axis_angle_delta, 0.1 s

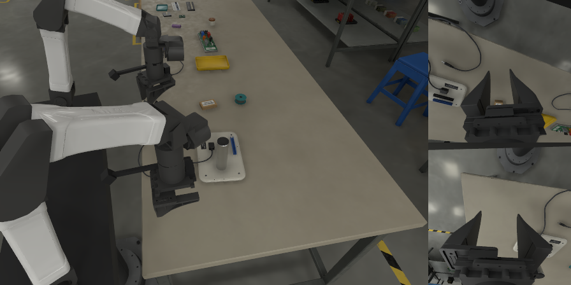R 294 -168 117, -2 -4 -100, 11 99 -5, 75. L 333 236 120, -5 3 -100, -31 95 4, 41. Camera 296 -540 694, 24 65 -72, 94 -33 2

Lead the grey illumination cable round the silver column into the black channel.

right position: -1.6 -4.4 0.5; rotation: 0.05 -0.01 -1.00 3.2
left position: -1.1 -2.4 -1.5; rotation: 0.08 -0.04 1.00 8.3; gripper: 3.5
